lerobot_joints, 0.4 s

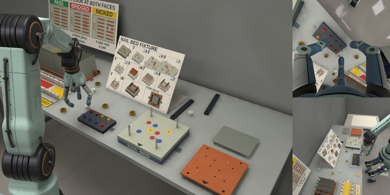R joints -15 1 115 -3 54 -75, 359 95 158, 0 0 -100, -3 100 0, 59, tips 0 -45 147, 29 17 147, -29 17 147. Torso joints 179. Base. Camera -463 -574 853, 76 32 -56, 37 -93 -4
{"j1.pos": -14.9, "j2.pos": 0.6, "j3.pos": 115.4, "j4.pos": -3.4, "j5.pos": 53.8, "j6.pos": -74.9, "grip.pos": 41, "thumb_x.pos": 0.0, "thumb_y.pos": -44.5, "thumb_z.pos": 146.6, "index_x.pos": 29.2, "index_y.pos": 16.9, "index_z.pos": 146.7, "middle_x.pos": -29.2, "middle_y.pos": 16.9, "middle_z.pos": 146.7, "t1.pos": 178.7, "forward.pos": 0.0, "left.pos": 0.0, "turn_left.pos": 0.0}

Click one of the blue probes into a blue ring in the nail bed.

{"j1.pos": -8.4, "j2.pos": 9.6, "j3.pos": 116.3, "j4.pos": -2.9, "j5.pos": 43.4, "j6.pos": -81.6, "grip.pos": 20, "thumb_x.pos": 0.0, "thumb_y.pos": -24.4, "thumb_z.pos": 146.6, "index_x.pos": 18.0, "index_y.pos": 10.5, "index_z.pos": 146.8, "middle_x.pos": -18.1, "middle_y.pos": 10.5, "middle_z.pos": 146.8, "t1.pos": 178.7, "forward.pos": 0.0, "left.pos": 0.0, "turn_left.pos": 0.0}
